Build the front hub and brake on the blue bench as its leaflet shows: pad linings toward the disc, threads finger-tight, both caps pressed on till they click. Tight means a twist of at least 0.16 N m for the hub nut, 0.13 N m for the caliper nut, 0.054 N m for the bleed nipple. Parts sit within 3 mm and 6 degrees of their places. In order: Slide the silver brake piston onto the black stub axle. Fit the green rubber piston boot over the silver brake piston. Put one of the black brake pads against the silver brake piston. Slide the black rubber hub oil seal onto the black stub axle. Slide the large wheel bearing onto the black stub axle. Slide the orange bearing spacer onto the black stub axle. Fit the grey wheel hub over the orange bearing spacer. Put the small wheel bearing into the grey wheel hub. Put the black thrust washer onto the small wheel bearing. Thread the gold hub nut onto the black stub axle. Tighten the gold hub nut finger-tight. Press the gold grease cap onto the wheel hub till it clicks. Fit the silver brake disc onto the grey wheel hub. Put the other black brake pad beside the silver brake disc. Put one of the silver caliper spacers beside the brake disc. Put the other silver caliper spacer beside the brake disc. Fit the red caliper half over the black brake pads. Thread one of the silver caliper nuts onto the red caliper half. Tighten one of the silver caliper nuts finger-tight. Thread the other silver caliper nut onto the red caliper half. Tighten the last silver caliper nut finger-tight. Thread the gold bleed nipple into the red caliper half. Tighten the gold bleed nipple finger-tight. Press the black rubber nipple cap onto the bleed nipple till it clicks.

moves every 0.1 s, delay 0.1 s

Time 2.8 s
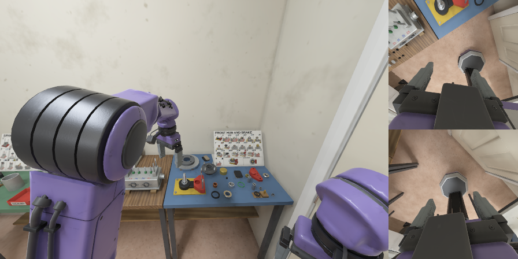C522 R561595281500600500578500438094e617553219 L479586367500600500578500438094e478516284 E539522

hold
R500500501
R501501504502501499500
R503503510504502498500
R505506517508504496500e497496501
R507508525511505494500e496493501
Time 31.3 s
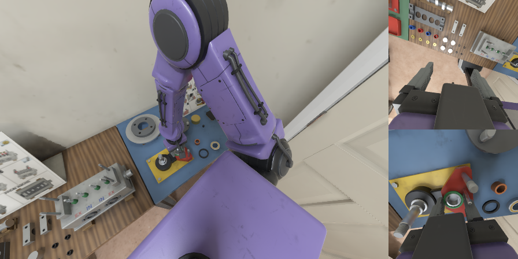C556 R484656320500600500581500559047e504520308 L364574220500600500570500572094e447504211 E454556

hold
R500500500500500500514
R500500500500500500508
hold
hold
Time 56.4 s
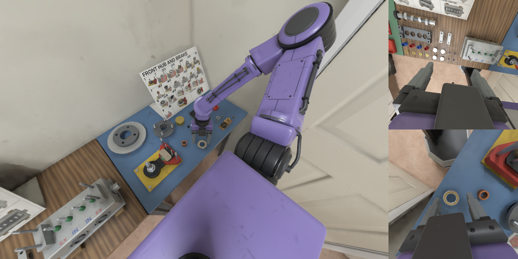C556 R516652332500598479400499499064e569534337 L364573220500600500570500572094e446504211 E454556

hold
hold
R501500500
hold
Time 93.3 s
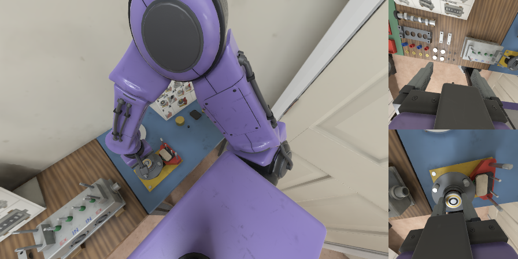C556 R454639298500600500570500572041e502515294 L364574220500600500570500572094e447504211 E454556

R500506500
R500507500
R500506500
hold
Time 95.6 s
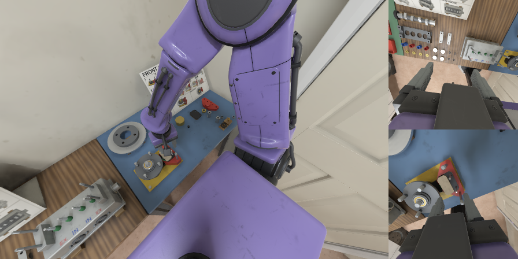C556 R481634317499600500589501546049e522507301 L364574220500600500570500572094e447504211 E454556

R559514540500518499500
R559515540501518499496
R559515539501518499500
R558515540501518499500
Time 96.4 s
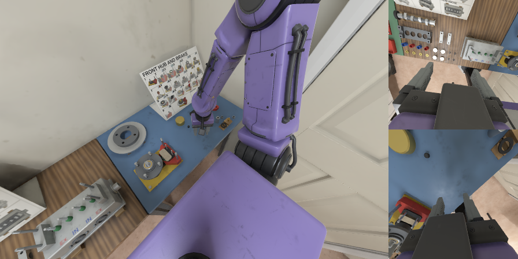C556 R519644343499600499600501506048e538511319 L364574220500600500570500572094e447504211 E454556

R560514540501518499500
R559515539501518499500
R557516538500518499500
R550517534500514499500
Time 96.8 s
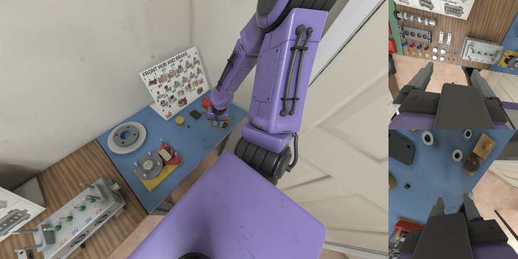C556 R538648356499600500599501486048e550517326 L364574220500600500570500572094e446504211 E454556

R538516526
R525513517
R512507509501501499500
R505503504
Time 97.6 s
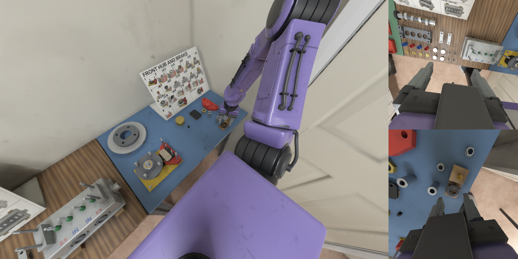C556 R550654365499600500597501476048e555522331 L364574220500600500570500572094e447504211 E454556

R500514500
R500520499
R500521500
R500518500
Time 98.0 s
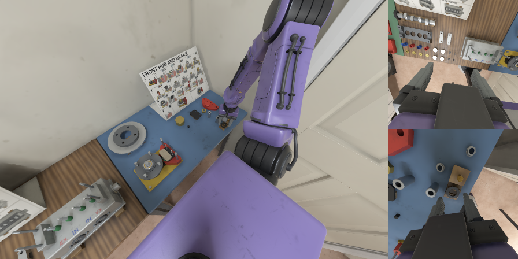C556 R550658364500600500597500476048e555526335 L364574220500600500570500572094e447504211 E454556

R500514500
hold
hold
R500501500
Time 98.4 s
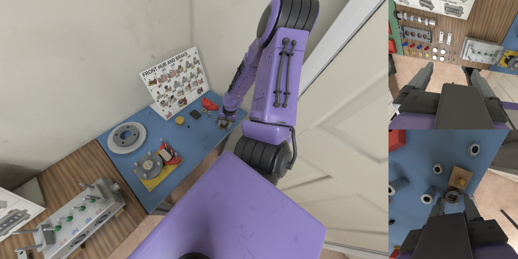C556 R550663364500600500597500476048e554528337 L364574220500600500570500572094e446504211 E454556

hold
hold
hold
R500500500500500500460
R500500500500500500460
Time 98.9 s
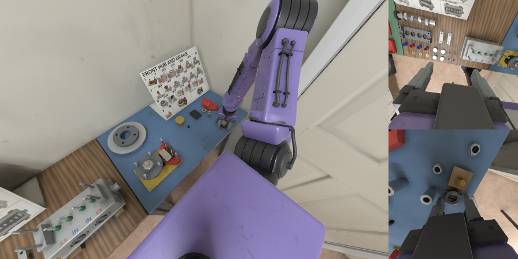C556 R550663364499600500597500476039e554529337 L364574220500600500570500572094e446504211 E454556

R500500500500500500461
hold
R499494499
R497485498
R488476491
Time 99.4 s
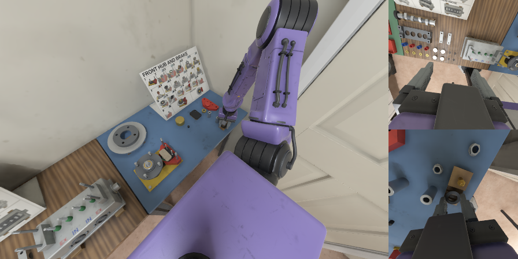C556 R550662364499600500597500476034e554527336 L364574220500600500570500572094e446504211 E454556

R474471481
R461472472
R452475466500500499500
R448479463
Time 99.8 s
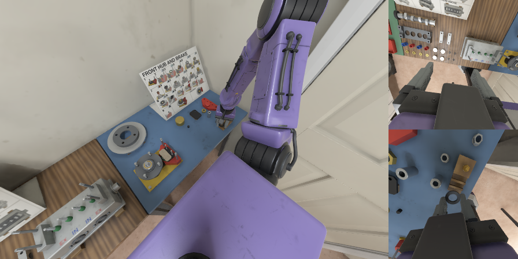C556 R541653359500600500597500476034e546518329 L364574220500600500570500572094e446504211 E454556

R447481462
R447482462
R447481462
R446481462e475485466
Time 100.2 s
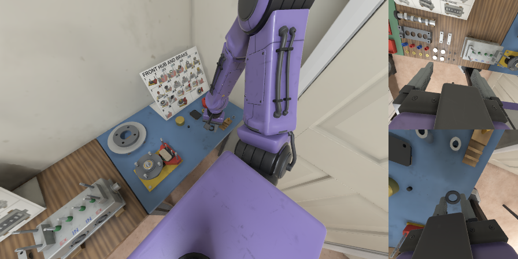C556 R524647346501600501597499476034e532512318 L364574220500600500570500572094e447504211 E454556

R446481461e478486465
R446482461e480488464
R446482462
R446481462
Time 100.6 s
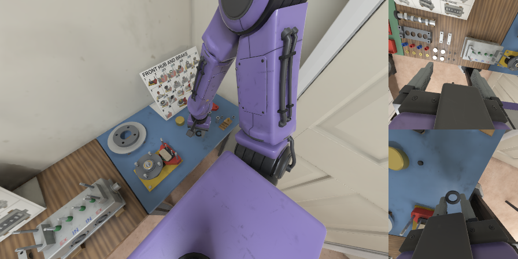C556 R507641334501600501597499476034e524508306 L364574220500600500570500572094e447504211 E454556

R445481462
R445481462
R445481461
R445481461
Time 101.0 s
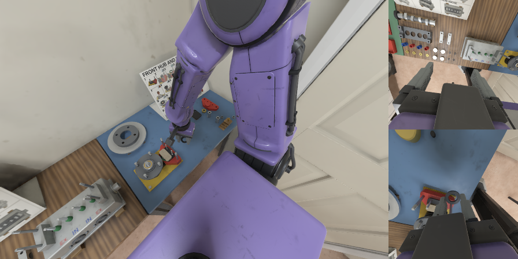C556 R489635321501600501597499476034e519506293 L364574220500600500570500572094e447504211 E454556

R445481461e493500480
R445483461e494502493
R444486461e492504504
R445494463e484509510
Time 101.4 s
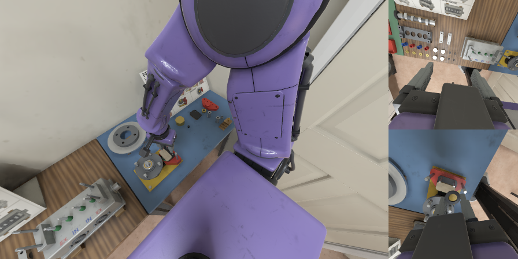C556 R472629309501600501597499476034e516507287 L364574220500600500570500572094e447504211 E454556

R448505465e475514514
R459515471e472517517
R473521481e475517518
R486519491e483513515
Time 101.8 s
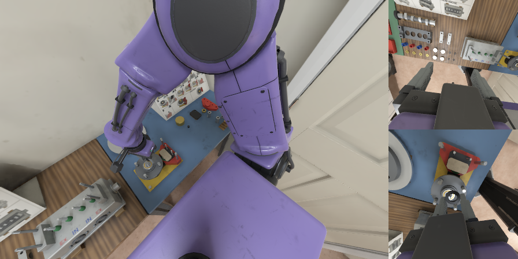C556 R456631298501600501597499476034e507512291 L364574220500600500570500572094e447504211 E454556

R494512497
hold
hold
hold
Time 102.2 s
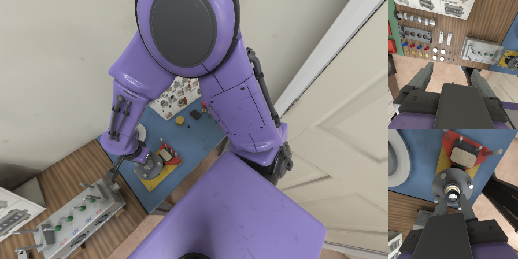C556 R454635296500600500597500476034e505513294 L364574220500600500570500572094e446504211 E454556

hold
hold
R500501500
R500502500
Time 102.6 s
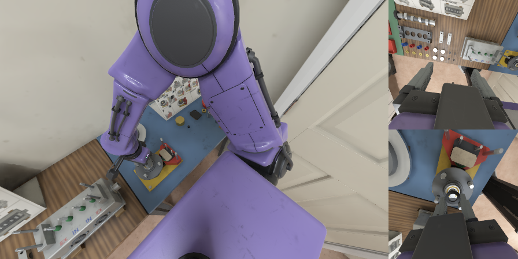C556 R454635296500600500597500476034e505513294 L364574220500600500570500572094e447504211 E454556

R500504500
R500506500
R500507500
R500507500
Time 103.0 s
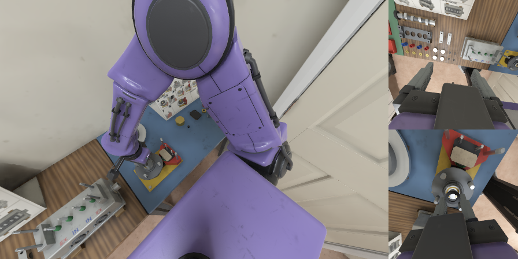C556 R454637296500600500597500476034e504514294 L364574220500600500570500572094e447504211 E454556

R500507500
R500507500
R500507500
R500507500
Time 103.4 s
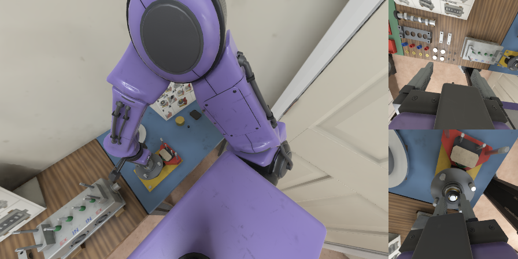C556 R454639296500600500597500476034e502516294 L364574220500600500570500572094e447504211 E454556

R500507500
R500507500
hold
hold
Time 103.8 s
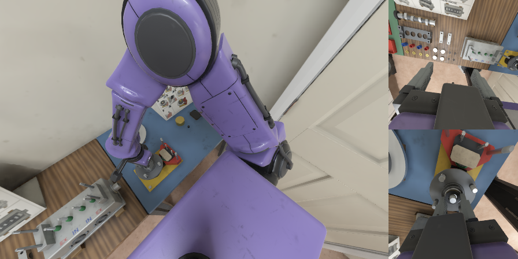C556 R454641296500600500597500476034e500517294 L364574220500600500570500572094e447504211 E454556

hold
hold
R501500500500500500514
R501500500500500500508
hold
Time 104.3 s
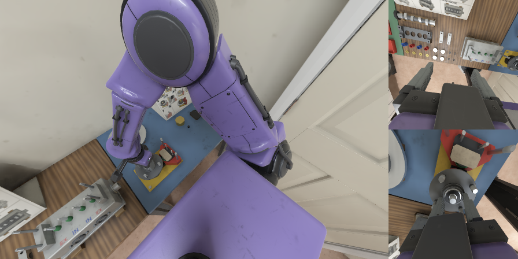C556 R454642296500600500597500476043e500517294 L364574220500600500570500572094e447504211 E454556

R500500500
R500494501500498500500
R501483501500495500500
R506472509500488500500
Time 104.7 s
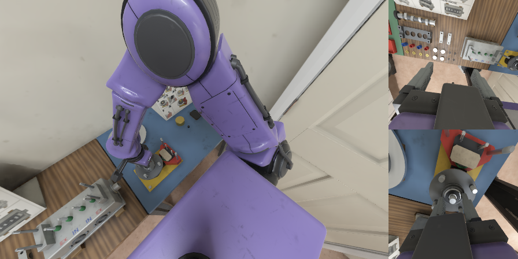C556 R454640296500600500597500478042e502516294 L364574220500600500570500572094e447504211 E454556

R516468523500478500500
R526473538500470500500
R533485549499465500500e544494547
R537497555499463500500e542501551
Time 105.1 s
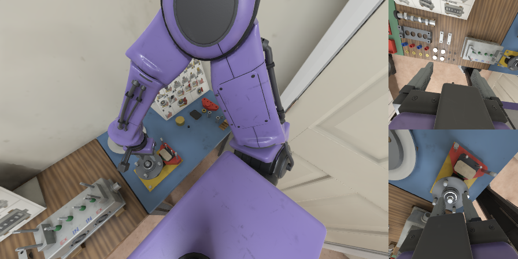C556 R460631306500600500600500506042e514511303 L364574220500600500570500572094e446504211 E454556

R539505557500462500500e540508552
R539509557501461499500e540511548
R540511556501461499500
R539512557501462499500
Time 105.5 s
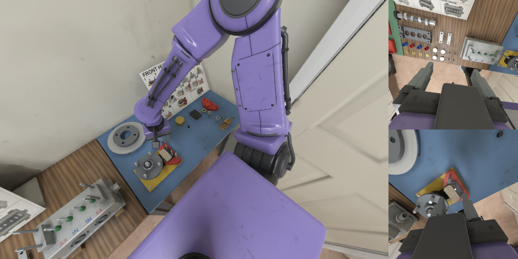C556 R473632325499600500588501548042e528514320 L364574220500600500570500572094e446504211 E454556

R539512557501462500500
R539513558501462500500e550526537
R540512557501462500500e552530533
R540512558501462499500e552533529
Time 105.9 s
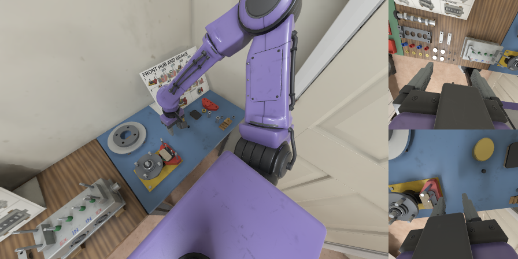C556 R485636343499600499559501581042e545522333 L364574220500600500570500572094e446504211 E454556

R540512557501462499500e550534523
R539512558501462499500e548536519
R539512558501461500500
R539512558501461500500
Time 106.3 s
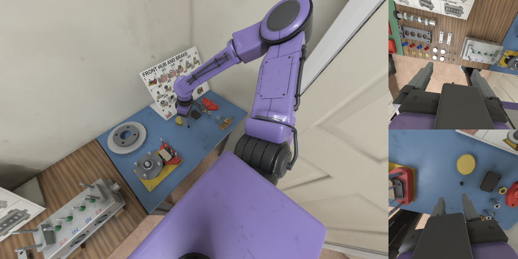C556 R498640362499600499519501598042e561534340 L364574220500600500570500572094e446504211 E454556

R540512558501462499500
R539512558501462499500e530538508
R539512557501462499500e526539507
R538516555501463500500
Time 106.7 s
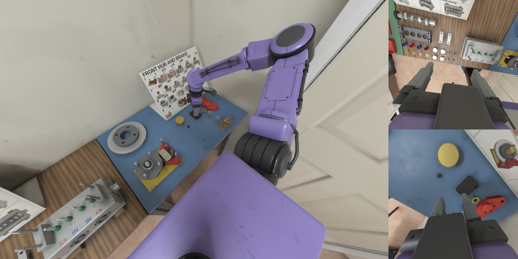C556 R510644381500600499476501597042e572547343 L364574220500600500570500572094e446504211 E454556

R536521552501465500500
R530526543501472500500
R520526530
R511521516
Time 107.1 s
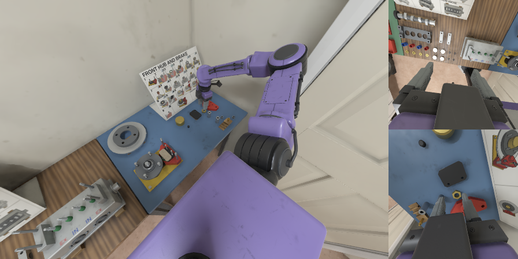C556 R520651395499600499445501583042e574556345 L364574220500600500570500572094e446504211 E454556

R504512507
hold
hold
hold
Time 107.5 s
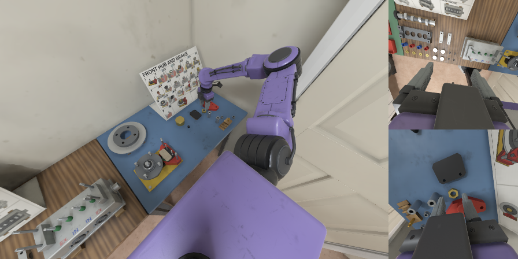C556 R522654397500600500444500583042e573557346 L364574220500600500570500572094e446504211 E454556

hold
R500508500
R501516500
R501524500
R500526500
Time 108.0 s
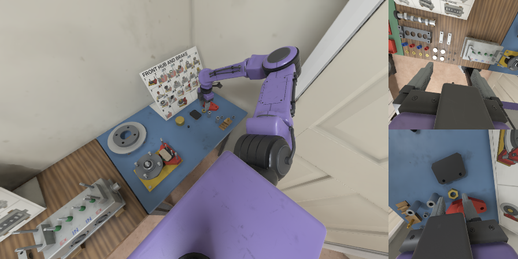C556 R522657397500600500444500583042e571558347 L364574220500600500570500572094e446504211 E454556

R500523500
R500517500
R500510500
R500504500501499500500
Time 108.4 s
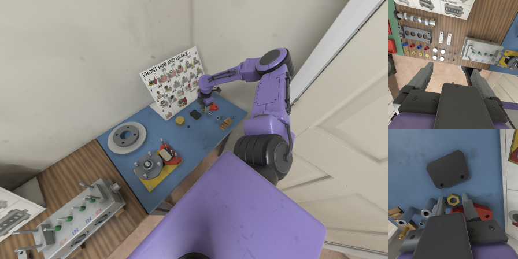C556 R522665397500600499444500583042e568560348 L364574220500600500570500572094e447504211 E454556

hold
hold
hold
R500500500500500500479
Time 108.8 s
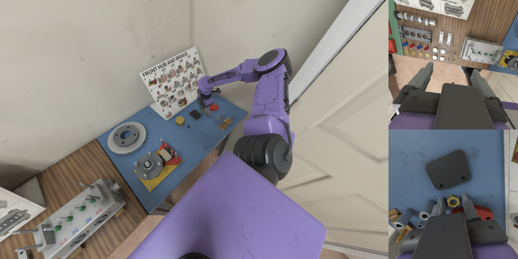C556 R522665397500600500443500582042e568560348 L364574220500600500570500572094e446504211 E454556

hold
hold
hold
R499498499
R498490498500498500492e507499497
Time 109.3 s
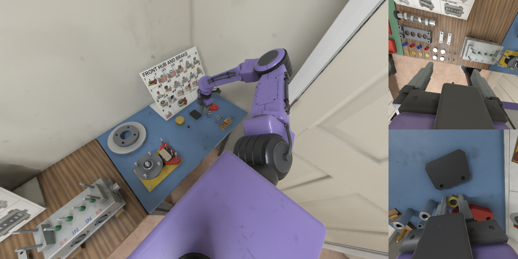C556 R522665397500600500443500582027e568560348 L364574220500600500570500572094e446504211 E454556

R495480493500494500500
R487472480500485500500
R477469466500476500500
R469472454500470499500e510489493
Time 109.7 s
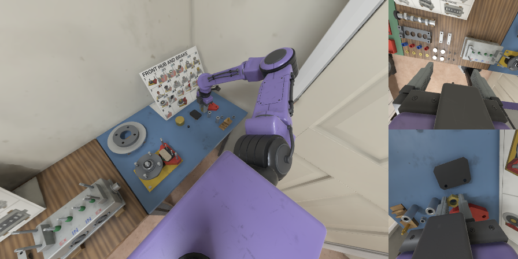C556 R518658392500600501433499574027e573558346 L364573220500600500570500572094e446504211 E454556

R465475448499467499500e506490495
R464479445499467499500
R463480445499467500500
R463480445499467500500
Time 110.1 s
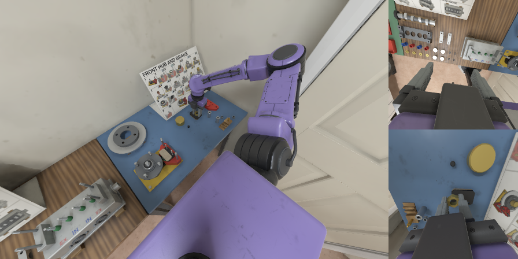C556 R507650375500600500410500544027e573554345 L364574220500600500570500572094e447504211 E454556

R462480445500466500500
R462480444500466500500e480484502
R462480444499466500500
R463480444499467500500
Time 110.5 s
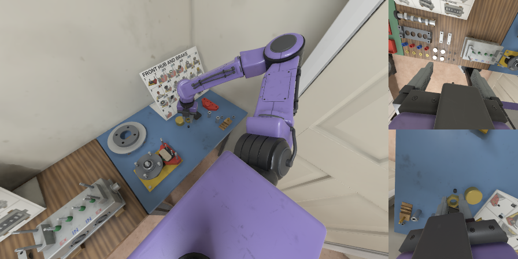C556 R494643357501600501400500507027e567548345 L364574220500600500570500572094e447504211 E454556

R463480445499467500500
R463481444499467501500
R462480444499466501500e463485500
R462481444499466501500e460486499
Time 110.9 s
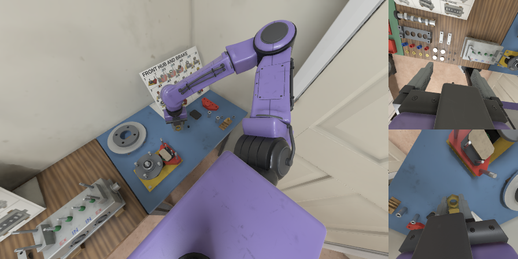C556 R482637339500600501405501470027e555541345 L364574220500600500570500572094e447504211 E454556

R462480444499466500500e457487497
R462481445499467500500e455487494
R462481444499467500500e453489492
R462484443499467501500e452492490
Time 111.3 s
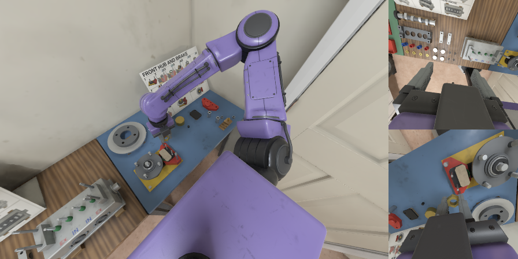C556 R470630321501600501423501436027e540537343 L364574220500600500570500572094e447504211 E454556

R462488443499467501500e449495488
R463499446499468501500e447502488
R466510451499471500500e448508489
R476519464499480500500
